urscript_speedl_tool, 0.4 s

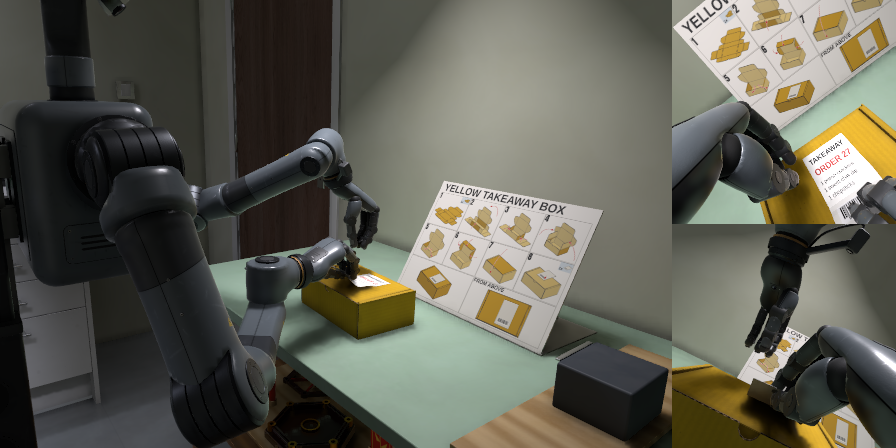R 20 347 1035, 47 63 62, 55 -76 35, 0, tips 17 39 123, 24 51 124, 6 52 123, -13 48 121. L 55 305 1114, -10 98 -17, -85 -17 -50, 5, tips 17 -36 124, 24 -58 125, 6 -57 124, -14 -58 121. Base. Camera 1261, 0 23 97, 100 -2 0

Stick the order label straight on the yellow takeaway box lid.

speedl(in_tool([0.000, 0.002, -0.001, 0.00, 0.00, 0.00]), a=5) # right
rq_move(255) # right
set_thumb([0.000, 0.000, 0.000]) # right
set_index([0.000, 0.000, 0.000]) # right
set_middle([0.000, 0.000, 0.000]) # right
set_ring([0.000, 0.000, 0.000]) # right
speedl(in_tool([0.000, 0.000, 0.000, 0.00, 0.00, 0.00]), a=5) # left
rq_move(240) # left
set_thumb([0.000, 0.000, 0.000]) # left
set_index([0.000, 0.000, 0.000]) # left
set_middle([0.000, 0.000, 0.000]) # left
set_ring([0.000, 0.000, 0.000]) # left
set_base([0.000, 0.000, 0.000])
